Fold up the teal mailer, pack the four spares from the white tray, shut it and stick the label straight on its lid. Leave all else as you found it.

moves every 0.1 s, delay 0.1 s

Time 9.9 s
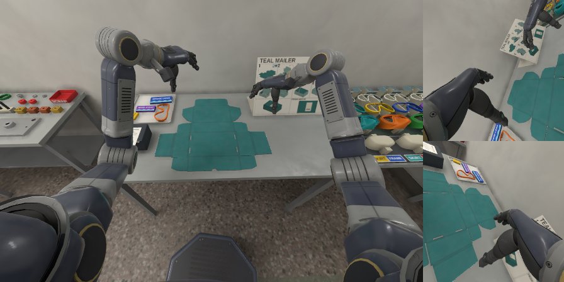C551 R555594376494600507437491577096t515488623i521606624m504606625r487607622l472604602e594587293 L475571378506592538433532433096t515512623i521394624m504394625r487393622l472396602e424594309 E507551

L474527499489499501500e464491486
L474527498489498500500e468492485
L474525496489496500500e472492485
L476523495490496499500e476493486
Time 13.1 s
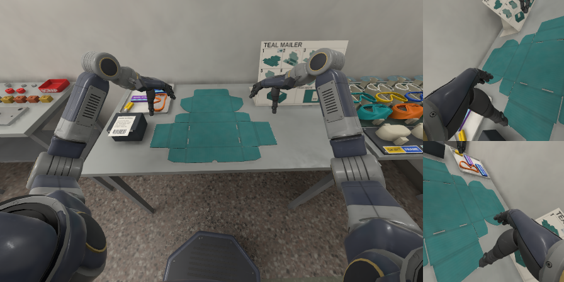C551 R555593376494600507437491577096t515488623i521606624m504606625r487607622l472604602e594587293 L452594374505600507440509420096t515512623i521394624m504394625r487393622l472396602e400588296 E507551

hold
hold
Li499500500m500513500r500505501
Li496500500m500539491r500528499l501515506
Li495500500m501556468r501560477l505546502
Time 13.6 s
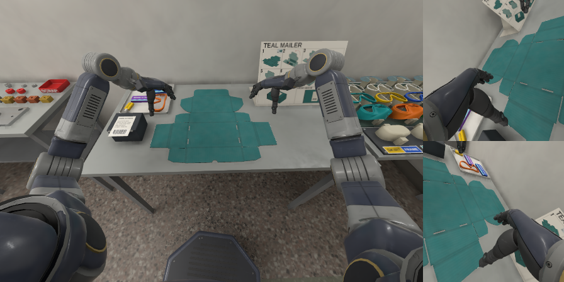C551 R555594376494600507437491577096t515488623i521606624m504606625r487607622l472604602e594587293 L452594374505600507440509420096t515512623i520394624m504403625r487397622l472396603e400588296 E507551

Li496500500m502544454r502557452l507562477
Lm502521461r505531449l506545454
Lm501505481l504516459
Lm500501494l501501482
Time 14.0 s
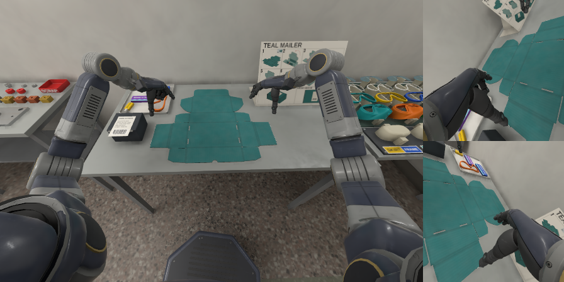C551 R555594376494600507437491577096t515488623i521606624m504606625r487607622l472604602e594587293 L452594374505600507440509420072t515512623i516395624m506456577r490460572l478463572e400588296 E507551

hold
Lm500500499r500500499l501500498
Ri498500500m500487500r500495501
Ri496500500m500461491r500472499l501485506
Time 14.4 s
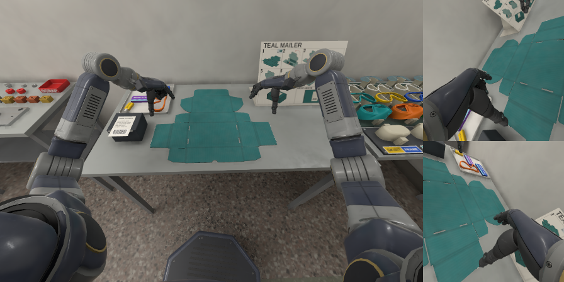C551 R555594376494600507437491577096t515488623i521606624m504603625r487606622l472604602e594587293 L452594374505600507440509420072t515512623i516395624m506457574r490460567l479462561e400588296 E507551

Ri495500500m501444468r501440477l505454502 Ll500500499
Rm502455454r502443452l507438477
Ri498500500m502479461r505469449l506455454
Rm501495481r502494470l504484459 Ll500499499
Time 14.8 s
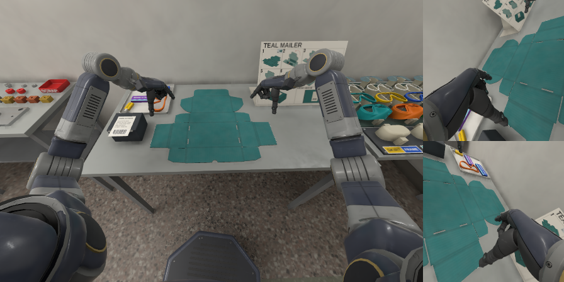C551 R555594376494600507437491577072t515488623i516604624m505545586r490541586l477544592e594587293 L452594374505600507440509420072t515512623i516395624m506457574r490460566l479462561e400588296 E507551

Rr500500490l501499482
Rm500500498r500500497
R499504504t500506502i500494502m500500499l501501497 L502504504501500501500t500494501i499511501
R496516516t500512502i500489502l500501497 L504516517503499504500t500488501i499517499
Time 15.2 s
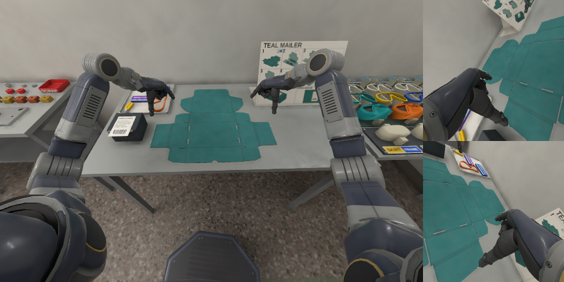C551 R555594377494600507437491577072t515488623i515605624m506543575r490540567l479538563e594587293 L452594374505600507440509420071t515512623i516395624m506457574r490460566l478461560e400588296 E507551

R494527527t500511501i500488501 L506527528505499507500t500488501i500515496
R493531532500500499500t500510499i500489497 L507530532506499508500t500489498i500514485
R493531531t500508495i500490491 L507530531506499508500t500489492i501512485
R494532528t500510489i501487483 L506532527506499507500t500487483i500503492
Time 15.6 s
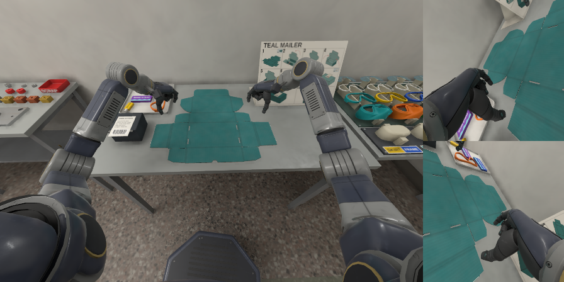C551 R552606389495600506436492577049t515502624i515589624m506543574r490540566l478539560e588587297 L455606387495599514441508420043t515496623i515419615m506457574r490460566l478461560e405590299 E507551

R496534524501501500500t501512484i501490486 L504535523505499505500t501490485i501502496e512508505
R498538517t500508488i500498492 L502539517503499503500t500495496e510510501
R499537509t500505493i500499498 L501537510t500494504i502510496m500500498r500500498l501500498e509513498
R500527503t499502499i500498499r500500499 L501527504t500498498i500501500m500500501r500500499l501500500e506511497
